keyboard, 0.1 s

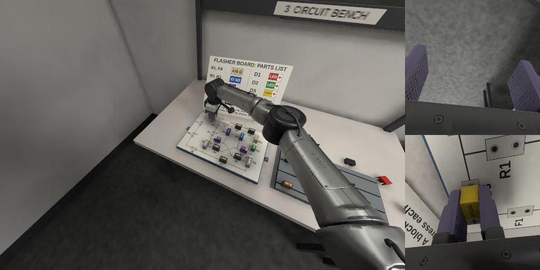R 58 526 548, 0 100 0, -45 0 -89, 17. L -564 292 66, 0 100 0, 43 0 90, 94. Base. Head -25 52. Camera 556, 0 79 62, 100 0 0

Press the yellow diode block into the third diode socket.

R> f2 x17
